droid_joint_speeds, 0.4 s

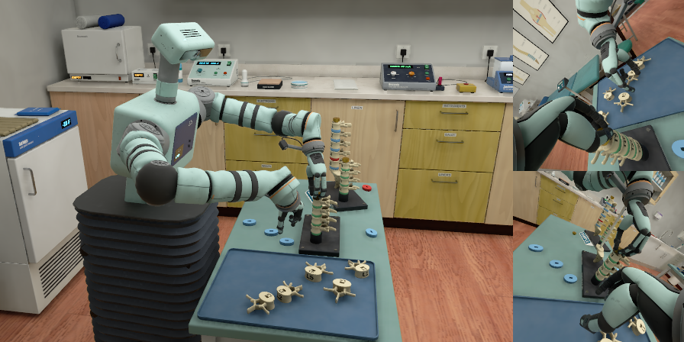R joints 75 81 -69 106 135 -57 -11, 484 -212 125, -22 13 -97, 50 87 0, 26, tips 12 13 104, 12 65 105, 6 37 62. L joints 85 26 -52 86 89 -82 36, 546 -90 173, 1 -1 -100, -51 86 -2, 5, tips 21 -32 102, 19 -47 103, 5 -52 105. Torso joints 180. Base. Camera 665 -1331 724, -21 91 -36, 97 22 -1

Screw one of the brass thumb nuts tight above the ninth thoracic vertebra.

[0.00, 0.00, 0.00, 0.00, 0.00, 0.00, 0.00, 0.68, 0.000, 0.000, 0.000, 0.000, 0.000, 0.000, 0.000, 0.000, 0.000, -0.01, 0.00, 0.00, 0.02, -0.02, 0.01, 0.00, 1.00, 0.002, -0.001, 0.001, -0.001, 0.005, -0.001, -0.001, 0.005, -0.002, 0.000, 0.000, 0.000, 0.000]
